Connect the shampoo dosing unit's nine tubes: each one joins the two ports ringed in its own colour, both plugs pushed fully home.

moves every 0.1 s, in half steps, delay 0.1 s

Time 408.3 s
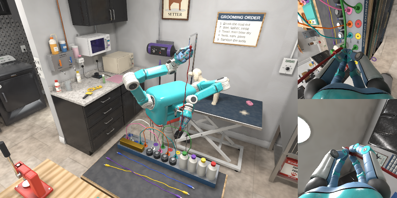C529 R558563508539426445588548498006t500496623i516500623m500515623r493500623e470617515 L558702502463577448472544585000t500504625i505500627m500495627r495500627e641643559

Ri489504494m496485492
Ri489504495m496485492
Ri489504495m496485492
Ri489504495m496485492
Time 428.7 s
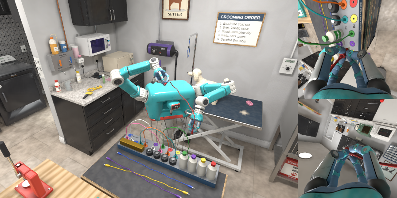C529 R524621509524533409590458508005t500497622i515500622m500515623r493500623e442623549 L578703488471586457474536590005t500504621i514500622m500486622r495500622e652648552

R512572493526524467500i484505491m495481489 L544528466503492499500
R514574493525526466500i484505491m495481489 L544528466503492499500
R516576494525526466500t500509494i488505494m495485492r515500491 L544528466501490498500
R518576495523528465500t500508495i491505495m495486493r514500492e524504478 L541528467502490497500
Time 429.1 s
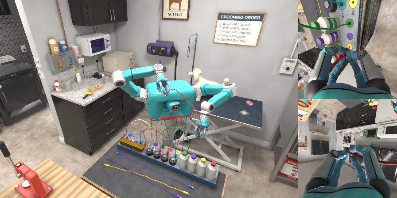C529 R527639507517546413576438482005t500497622i515500623m500515623r493500623e447625543 L587710480474586457468535588005t500504621i514500622m500486622r495500622e655653551

R517576497520528465500i491505495m495486492e527504477 L541530467502490497500
R518576498520528465500i490505495m495484491e529508471 L541528467501492498500
R519578496519528464500i490505495m495484491e531512468 L539528466501492498500
R519582496517530463500i490505496m495484492e532516466 L538530465503490499500
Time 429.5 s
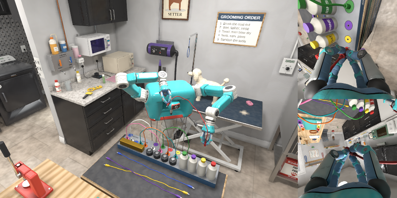C529 R531657506512555417551425458005t500497622i516500623m500515623r493500623e454626537 L597717473479588457463534586005t500504621i514500622m500486622r495500622e655658550

R518584498517530463500i490505496m495484492e533522464 L535530465503490499500
R518586498517530463500i489505495m495484492e531526463 L531528463501492498500
R518588498515530462500i489505495m495485492 L526528464501494498500
R517588497515530462500i489505495m495485492 L516524468501494498500
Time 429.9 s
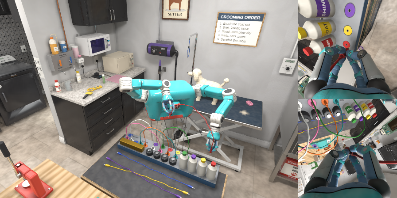C529 R535677505509562422518422440005t500497622i516500623m500515623r493500623e461632529 L604724464482589457457532585005t500504621i514500622m500486622r495500622e653664547

R515592495515530462500i489505495m496485492 L511524469501494498500
R515596495514530464500i489505495m496485492 L508522469501494498500m499531477
R514600493514530464500i489505495m496485492e527558458 L503518473
R512600489514530464500i489505495m496485492e521566461 L500514478500498500500
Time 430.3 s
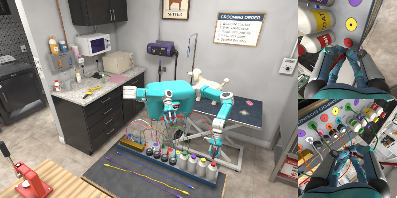C529 R539699503510567427481429432005t500497622i516500623m500515623r493500623e468643519 L606730457485589458455532583005t500504621i514500622m500486622r495500622e648669543

R506600487516528465500i489505495m496485492e509574465 L498510482500498500500
R502594482514526468500i489505495m496485492 L497508486
R497584479510524473500i489505495m496485492 L496506488500498500500
R495570478509518479500i488505495m496485492 L497504491m499531477
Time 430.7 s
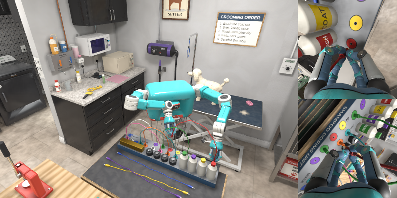C529 R540721499512572431452444433005t500497622i516500623m500515623r493500623e468660512 L605732453485589458453531583005t500504621i514500622m500486622r495500622e644672541

R491554477507512483500i488504494m496485492 Lm499531477
R488540478503510488500i488504494m496485492e479534496 Lm499531477
R490526482503506492500i488504494m496485492e484518499 Li468499475m499531477
R493514488502504497500i489504494m496485492 Li468499475m499531477
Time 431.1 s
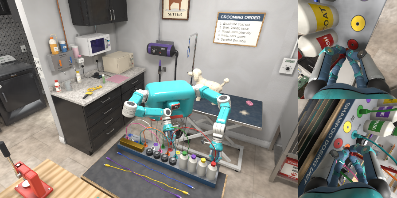C529 R538731494514573433442451435005t500497622i516500623m500515623r493500623e464668511 L605733453485589458453531583005t500504621i514500622m500486622r495500622e643673540

R496506495i489504494m496485492 Li468499475m499531477
Ri489504494m496485492 L499498502i468499475m499531477
R499496502i489504495m496485492 Li468499475m499531477
Ri489504495m496485492 Li468499475m499531477
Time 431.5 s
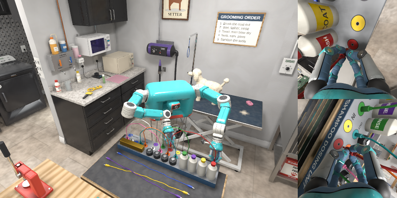C529 R537732493513573433441452435005t500497622i516500623m500515623r493500623e464669511 L605733453485589458453531583005t500504621i514500622m500486622r495500622e643673540

Ri489504495m496485492 Li468499475m499531477
Ri488504494m496485492 Li468499475m499531477
Ri488504494m496485492 L501496503i468499475m499531477
Ri488504494m496486492 L501494503i468499475m499531477
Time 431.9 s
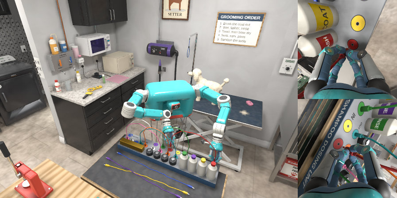C529 R537732493513573433441452435005t500497622i516500623m500515623r493500623e464669511 L605733453485589458453531583005t500504621i514500622m500486622r495500622e643673540

Ri488504494m496486492 Li468499475m499531477
Ri488504494m496486492 Li468499475m499531477
Ri488504495m496486493 Li468499475m499531477
Ri488504495m496486493 Li468499475m499531477
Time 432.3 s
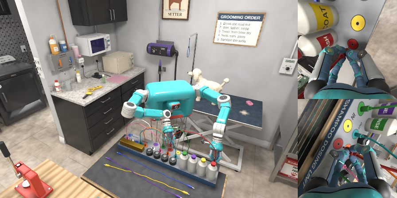C529 R537732493513573433441452435005t500497622i516500623m500515623r493500623e464669511 L605733453485589458453531583005t500504621i514500622m500486622r495500622e643673540

Ri488504495m496486493 Li468499475m499531477
R501504503503500499500i488504494m496485492 L498504503499500497500i468499475m499531477
R502514504506500499500i488504494m496485492 L495516504502500494500i468499475m499531477
R504518505506500499500i488504494m496485493 L495520504i468499475m499531477
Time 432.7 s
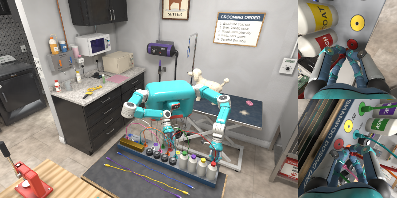C529 R537734493513575435441453434005t500497622i516500623m500515623r493500623e464670511 L605735453487590458454532583005t500504621i514500622m500486622r495500622e642673540

R502516504504500498500i488504494m496485493 L499518502502500497500i468499475m499531477
R499510502i488504494m496485492 L502512501i468499475m499531477
R497506501i488504494m496485492 L502508501i468499475m499531477
R498504499i488504494m496485492 L501504498i468499475m499531477
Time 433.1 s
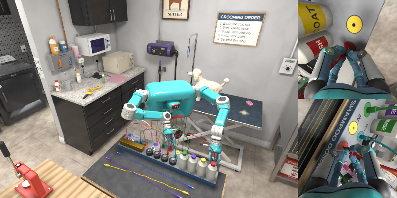C529 R537737493514576436441455433005t500497622i516500623m500515623r493500623e464672511 L605738453488590459454532583005t500504621i514500622m500486622r495500622e641675539

R498504499i488504494m496485492 L501502498i468499475m499531477
R499502502i488504494m496485492 L502502501i468499475m499531477
R499504502i488504494m496485492 L501504503i468499475m499531477
Ri488504494m496485492 Li468499475m499531477
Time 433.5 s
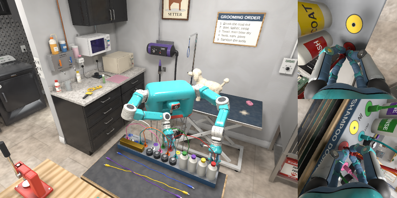C529 R537738493514576436441455433005t500497622i516500623m500515623r493500623e463673511 L605739453488590459454532583005t500504621i514500622m500486622r495500622e641676539

Ri488504494m496486492 Li468499475m499531477
Rt500510494i486504492m496484491r516500490 Li468499475m499531477
Rt500511493i484504491m496482490r518500489 Li468499475m499531477
Rt500512492i482505490m496481489r519500487 Li468499475m499531477
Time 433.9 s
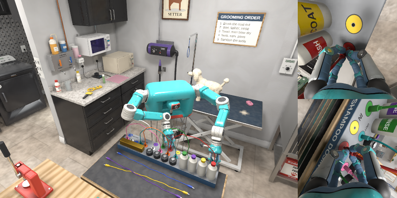C529 R537738493514576436440455433005t500497622i515500622m500515623r493500623e463674511 L605739453488590459454532583005t500504621i514500621m500486622r495500622e641676539

R501504503i482505490m496481489 L499504502i468499475m499531477
R501510503i483505490m495482489 L500510500i468499475m499531477
R499512502502500501500i483505490m495482489 L502514501i468499475m499531477
R499512502i483505491m495482490 L501514503i468499475m499531477
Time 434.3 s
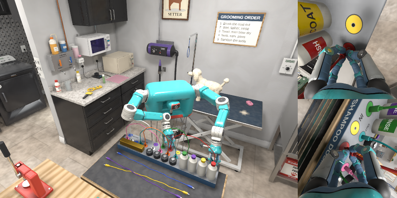C529 R537739493514575436440455434004t500498622i515500622m500515622r493500623e464674510 L605740453488590458454532583005t500504621i514500621m500485622r495500622e641677539

Ri483505491m495481490 Li468499475m499531477
R500500500i484505491m495481490 L500502500i468499475m499531477
R499498502i484505491m495481490 L502500501i468499475m499531477
R500498500i484505492m495481490 L500500500i468499476m499531477
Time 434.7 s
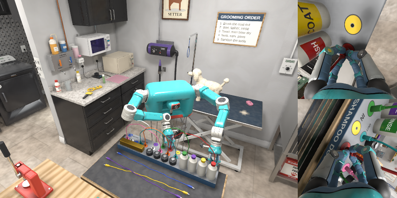C529 R537739493514576436441455433004t500498622i515500622m500515622r493500623e464675510 L605741453488590459454532583005t500504621i514500621m500485622r495500622e641677539

Ri484505492m495481490 Li468499476m499531477
Ri484505492m495481490 Li468499476m499531477
Ri483505491m495481490 Li468499476m499531477
Ri483505491m495481490 Li468499476m499531477
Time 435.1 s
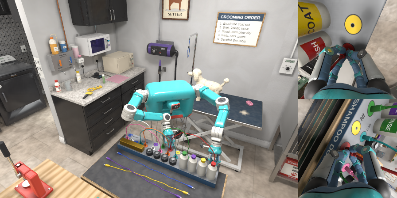C529 R537739493514576436441455433004t500498622i515500622m500515622r493500623e464675510 L605741452488590459454532583005t500504621i514500621m500485622r495500622e641677539

Ri484505491m495481490 Li468499476m499531477
Ri484505491m495481490 Li468499476m499531477
Ri484505491m495481489 Li468499476m499531477
Ri484505491m495481489 Li468499476m499531477
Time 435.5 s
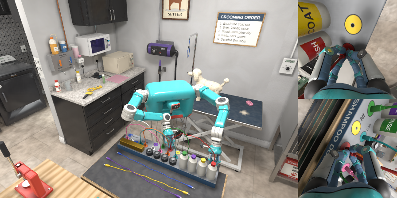C529 R537739493514576436441455433004t500498622i515500622m500515622r493500623e464675510 L605741452488590459454532583005t500504621i514500621m500485622r495500622e641677539

Ri484505491m495481489 Li468499476m499531477
Rt500510494i486502493m498484492r517500490 Lt500482486i472499480m499528481r529500475
Rt500504498i494502497m498493497r507500496 L501500503t500492495i487499494m499513494r514500492
Rt500499500i501500500m500501500r499500500 Lt500501500i500500501m500499500r499500500
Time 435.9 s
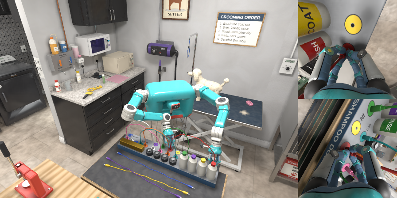C529 R537739493514576436441455433005t500498622i515500622m500516623r492500623e464674510 L605740453488590459454532583006t500505621i514500622m500485622r494500623e641677539

Rt500498500i502500500m500502500r498500500 Lt500502500i501500500m500498500r498500500
Rt500497500i502500500m500503500r498500500 Lt500502499i502500499m500498499r497500499
Rt500497499i503500499m500503499r497500499 Lt500503499i503500499m500497499r497500499
Rt500486500i510500500m500510500r490500499 Lt500511501i509500500m500492500r489500500
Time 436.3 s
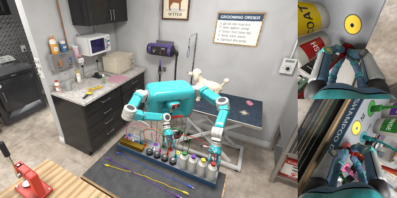C529 R537740493514576437441455433012t500494622i518500622m500519623r489500623e464675510 L605741453488590459454532583013t500508621i518500622m500482622r491500623e641677539

Rt500486501i511500500m500510500 Lt500511501i511500501m500490501r489500500
Ri507500501m500506500 Lt500509501i508500501m500494501
Ri500500501m500500501r496500501 Lt500505501i501500501m500500501
Rt500498500i496500500m500496500 Li496500501m500504501
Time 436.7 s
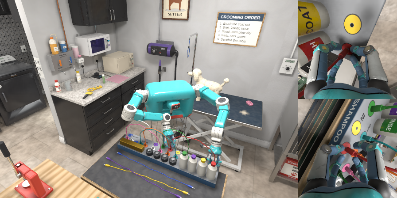C529 R537740493514576437441455433033t500481623i527500623m500527623r480500623e464675510 L605741453488590459454532583031t500519623i527500623m500474623r481500623e641677539

Ri494500500m500494500 Li494500500m500505500
hold
Li497500500m500502500
hold
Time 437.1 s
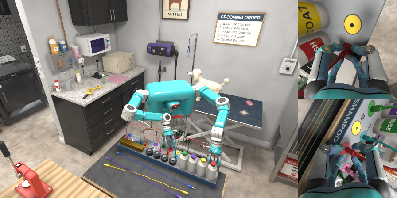C529 R537740493514576437441455433028t500480623i521500623m500521623r479500623e464675510 L605741453488590459454532583028t500520623i521500623m500479623r480500623e641677539

R499496502502500501500e500490500 L499496502
R499494502506500502500 L499494502
R501488498514500504500 L499488502
R501480496524500507500 L501480503501500503500
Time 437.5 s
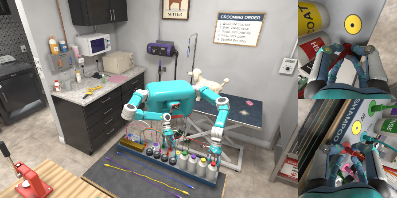C529 R537739493513580441442458431028t500480623i521500623m500521623r479500623e464672511 L605740453488590459454532583028t500520623i521500623m500479623r480500623e641676539

R501478496529500507500 L501476503
R501480498526500508500 L501480503501500503500
R501486498518500505500 L499486502
R500492500
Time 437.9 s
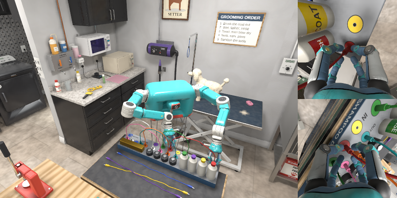C529 R538735492509590457443469424028t500480623i521500623m500521623r479500623e463668511 L605737453486590459454530583028t500520623i521500623m500479623r480500623e642675539

hold
hold
Rt500502500i498500500m500498500r503500499 Lt500497500i497500500m500503500r501500501
R500498500t500505500i495500500m500496500r506500499 L497498501t500495500i495500500m500505500r504500501
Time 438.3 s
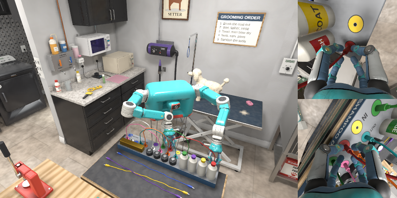C529 R537735492508590457443469424027t500480623i521500623m500521623r480500623e463668511 L605736453486590459454530583027t500520623i520500623m500479623r480500623e641675539

R501498498r505500500 L497496498t500495500i495500500m500505500
Rt500505500i495500500m500496500r504500500 Lt500495500i494500500m500505500r506500500
Rt500505500i495500500m500496500r504500500 Lt500495500i494500500m500505500r506500500
Rt500505500i495500500m500496500r505500500 Lt500495500i494500500m500505500r506500500
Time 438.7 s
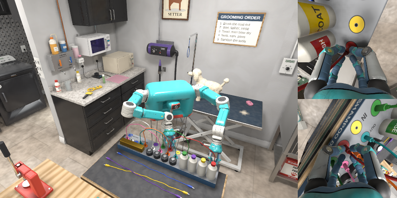C529 R538735491508590457443469424017t500486623i515500623m500516623r485500623e463668511 L604736452486590460454530583015t500513623i514500624m500485623r485500624e641675539

Rt500505500i495500500m500495500r505500500 Lt500495500i494500500m500506500r506500500
R500496500t500505500i495500500m500495500r505500500 L499498502t500495500i494500500m500502500r507500500
Rt500505500i497500500m500495500r505500500 Lt500495500i499500499m500501499r507500499
Rt500505500i500500499m500501500r505500500 Lt500495500r507500499
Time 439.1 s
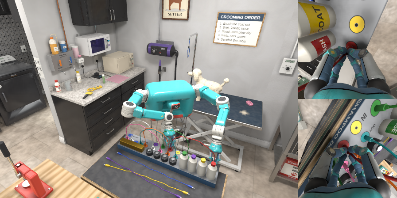C529 R538735491508590457443469424008t500492623i512500624m500513624r490500623e463668511 L604736452486590459454530583008t500508624i511500625m500487624r491500624e641675539

Rt500505500m500501499r505500500 Lt500494500r502500499
Rt500500499i500500499r506500499 Lt500496498i491500497m500508497r508500496
R499498502t500502499i497500499m500496499 Lt500494495i487500494m500512495r512500493
Rt500507496i490500496m500489496r511500494 Lt500493495i486500494m500513494r513500493
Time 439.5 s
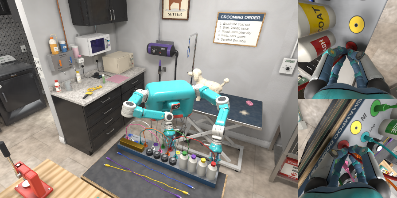C529 R538735491508590457443469424008t500493624i512500623m500514623r492500625e463668511 L604736452486590459454530583006t500506624i510500624m500487624r492500624e641675539

Rt500508496i490500495m500488495r510500493 Li486500494m500513494r514500493
Rt500508495i489500494m500488494r512500492 Lt500492496i485500493m500514493r515500492
Rt500509495i488500494m500488494r513500492 Lt500491495i484500492m500515492r516500491
Rt500509495i487500493m500487493r514500492 L502504501t500490494i483500490m500517491r517500490
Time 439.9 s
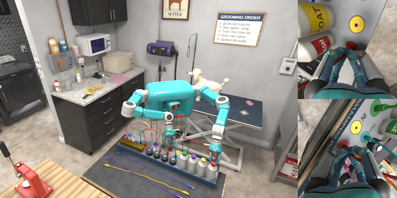C529 R538735491508590457443469424004t500495623i511500623m500512623r493500623e463668511 L604736452486590459454530583004t500505623i509500624m500488624r493500624e641675539

Rt500510494i486500492m500485492r515500491 L503512502t500490494i482500489m500518490r518500489
Rt500511494i485500491m500484491r516500490 L504522501t500489493i481500488m500519489r519500488
Rt500511493i484500490m500483490r517500489 L503532502t500488493i480500488m500520489r520500487
R500504500t500512493i483500490m500482490r518500488 L502536501t500488492i478500486m500521487r521500486
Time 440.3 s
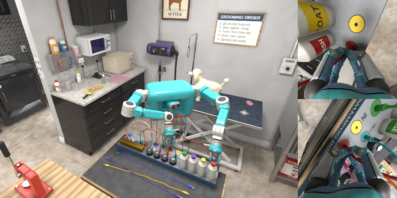C529 R538735492508590457443469424002t500496623i510500623m500511623r493500623e463668511 L605737452486590458454531583003t500504622i509500624m500488624r493500624e641676539

R500512500t500513492i482500489m500481489r520500487 Lt500487492i477500486m500523486r522500485
R500520500i481500488m500480488r521500486 L503522499t500486491i476500485m500524485r524500484
R499530497t500514491i480500487m500479487r522500485 L503516499i475500484m500525485r525500483
R499534497t500514490i479500486m500478486r523500484e507510497 L503510499t500485490i474500482m500526483r526500481
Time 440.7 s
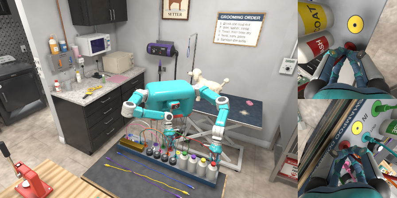C529 R538736492509589456443468424001t500497622i510500622m500511623r494500623e464669511 L605738452486590458454531583002t500503622i509500624m500488624r494500624e641677539

Rt500515490i478500485m500477485r524500483e504510498 L503506499t500484489i473500481m500527482r527500480
R498520499t500515490i477500485m500476484r525500482 L503502499i472500480m500528481r528500479
R497514501t500516489i476500483m500474482r526500480 Lt500483488i471500479m500529480r529500478
R497508501i475500482r527500479 Li470500478m500529479r530500477
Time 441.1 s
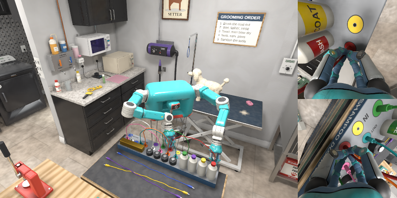C529 R538737492509589456443469424001t500497622i510500622m500511623r494500623e464669511 L605738452486590459454531583001t500503622i509500624m500488624r494500624e641677539

R498504499t500517488i474500481m500473481r528500478 Lt500482487i469500477m500530478r531500476
R498502499t500518487i473500480m500472479r529500477 Lt500481486i469500475m500531476r532500474
R497502501t500519486i472500479m500471478r530500476 Li468500474m500532475r532500473
Rr530500475
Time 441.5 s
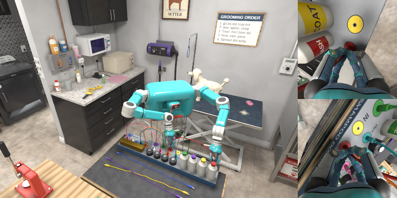C529 R538737492509590457443469424001t500497622i509500622m500511622r494500623e464669511 L605738452486590459454530583001t500503622i509500623m500489623r494500624e641676539

hold
L500504500
R499500502t500516488i475500482m500474481r526500479 L500502500t500485488i472500478m500528479r528500477
R499498502t500502495i489500492m500488491r511500490 L500498500t500500496i489500491m500512491r510500490
R501498503t500486501i507500500m500505499r491500499 Lt500519501i512500499m500491499r487500499
Rt500481502i513500502m500512501r484500501 L501496503t500521502i520500500m500483500r478500500
Ri514500502m500513502 Lt500522502i522500500m500481500
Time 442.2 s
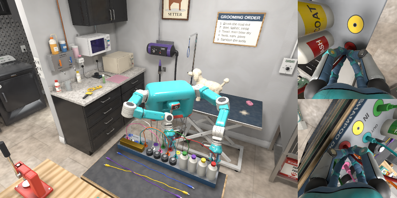C529 R538737492508590458443469424010t500491621i512500621m500513622r491500621e464669511 L605738452486591460454530583012t500512621i512500622m500486622r490500621e641676539

Ri511500501 Lt500512501i515500501m500486501
R499496502i505500500m500504500 Lt500506500i506500500m500494500
Ri501500500r498500500 Lm500499500
R498492511m500499500 L502494508i499500500
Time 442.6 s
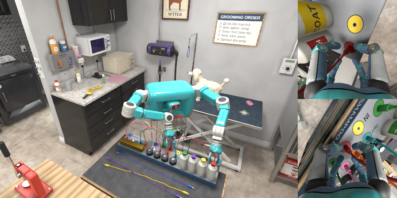C529 R538737492508590457443469424033t500478623i524500623m500524623r478500624e464669511 L605738452486590460454530583044t500528623i530500623m500470623r472500623e641676539

R496484521i499500500m500499500 L506484520
R493474536496498502500 L511472538500498500500
R488462554489496505500 L513464557e551454529
R485448569482496510500 L509452570497496501500e556440539
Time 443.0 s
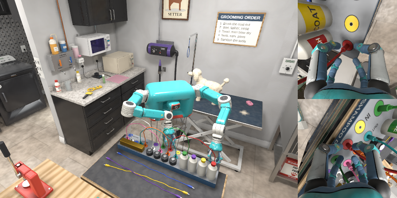C529 R537733497508589456444467424032t500478623i523500623m500523623r478500623e463665512 L607734458487590459453530583045t500528623i529500623m500471623r472500623e649669543

R485434574475496512500 L495440576494492501500
R486426572474496514500e544434512 L477432571494492501500
R486418565476496515500 L458426561496492502500
R483414556477498516500 L445420550496492502500
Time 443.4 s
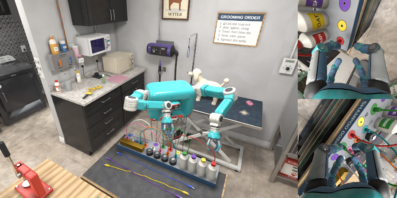C529 R534718513502580440451449430032t500478623i523500623m500523623r478500623e472651515 L604721473488589455449533579045t500528623i529500623m500471623r472500623e656656551

R480410549478500519500 L441420543496492499500
R475410538480500523500e526410551 L440422540496492499500
R464408529481500528500e505390575 L439420539494492501500
R450412515491500532500e472394589 L439418539494492501500
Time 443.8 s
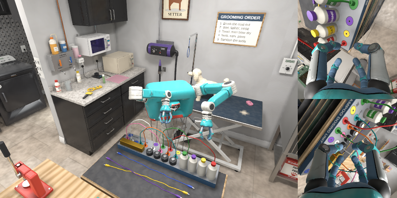C529 R528699522491569428461431439032t500478623i523500623m500523623r478500623e476631526 L592704482491587452444536575045t500529623i529500623m500471623r472500623e651645554

R438418500504500534500e438428576 L438420540494492501500
R429430484517500533500e412474547 L437420538494492501500
R421444467523498530500e399510527 L438422536494492501500
R418456458527496525500 L440420537494492501500
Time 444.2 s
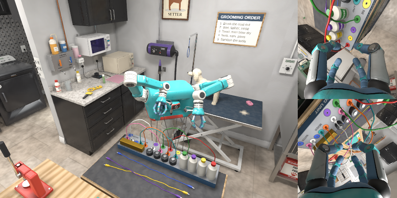C529 R514682521475569432479427434032t500478623i523500623m500523623r478500623e458623538 L578686490493585447439538569045t500529623i529500623m500471623r472500623e642634556

R415466454529496521500 L440420540494492501500
R414476448530496520500 L440422540494492501500
R414484446529496517500 L441424538496492502500e444456523
R415492444529496514500 L444428535496492502500e444460523
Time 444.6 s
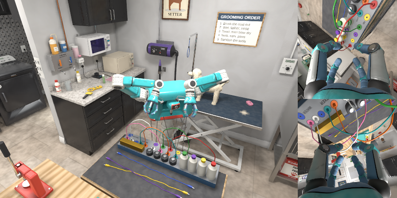C529 R494676510465578448491442419032t500478623i523500623m500523623r478500623e439632542 L565669498496583444434540564045t500529623i529500623m500471623r472500623e631624561

R416498442529494514500 L450434532496494499500
R419504442529494514500 L458444527496494499500
R419510442529494514500 L467454521497494501500
R417518441530494513500 L473464518
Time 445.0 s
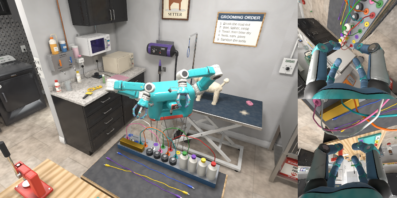C529 R475677497459584466499462408032t500478623i523500623m500523623r478500623e430640543 L555656505499581441431542559045t500529623i529500623m500471623r472500623e621619565

R419524442531494511500e489520495 L481472514497498501500
R422532444531494511500e497516491 L489482509
R426542449531494511500 L495492504
R431554452531494511500
